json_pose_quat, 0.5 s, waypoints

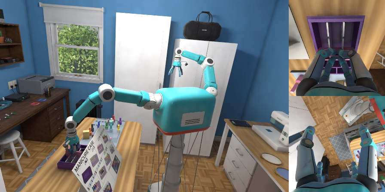R 394 -141 523, 0 0 -100, 0 100 0, 126, tips 0 -73 123, 72 0 123, 0 72 123, -72 0 123. L 33 800 76, -1 0 -100, -33 94 1, 4, tips 0 9 123, 9 0 123, 0 -8 123, -8 0 123. Base. Camera -978 747 824, 87 -37 -33, -36 -93 8
{"right": {"position": [0.394, -0.141, 0.523], "rotation": [0.001, 0.000, -1.000, -0.001], "gripper": 0.126, "thumb": [0.000, -0.073, 0.123], "index": [0.072, 0.000, 0.123], "middle": [0.000, 0.072, 0.123], "ring": [-0.072, 0.000, 0.123]}, "left": {"position": [0.033, 0.800, 0.076], "rotation": [0.006, 0.166, -0.986, -0.002], "gripper": 0.004, "thumb": [0.000, 0.009, 0.123], "index": [0.009, 0.000, 0.123], "middle": [0.000, -0.008, 0.123], "ring": [-0.008, 0.000, 0.123]}, "base": [0.000, 0.000, 0.000]}

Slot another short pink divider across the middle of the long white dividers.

{"left": {"position": [0.033, 0.800, 0.056], "rotation": [0.006, 0.166, -0.986, -0.003], "gripper": 0.000, "thumb": [0.000, -0.002, 0.116], "index": [-0.006, 0.001, 0.114], "middle": [0.000, 0.007, 0.114], "ring": [0.009, 0.001, 0.112]}}
